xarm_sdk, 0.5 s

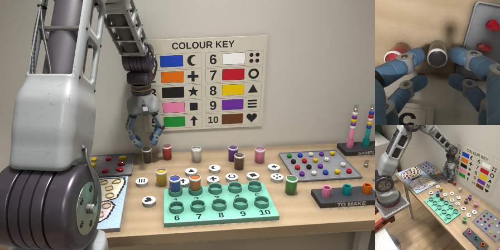R 826 -130 78, 2 -1 -100, -14 99 -1, 26, tips 19 -21 146, 18 21 147, -18 21 147, -18 -21 147. Camera -156 -170 537, 92 -8 -39, -10 -99 -3
arm.set_servo_cartesian([826.2, -129.7, 78.3, -179.6, 0.9, -171.7])
arm.set_gripper_position(177)
arm.move_thumb(19.0, -21.2, 146.3)
arm.move_index(18.4, 21.1, 146.7)
arm.move_middle(-18.4, 20.7, 146.6)
arm.move_ring(-18.4, -20.9, 146.8)

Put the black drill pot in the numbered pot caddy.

arm.set_servo_cartesian([826.0, -130.1, 56.2, -179.5, 0.9, -171.7])
arm.set_gripper_position(112)
arm.move_thumb(18.0, -14.2, 146.3)
arm.move_index(18.4, 16.0, 146.7)
arm.move_middle(-18.4, 15.7, 146.7)
arm.move_ring(-18.4, -15.8, 146.8)
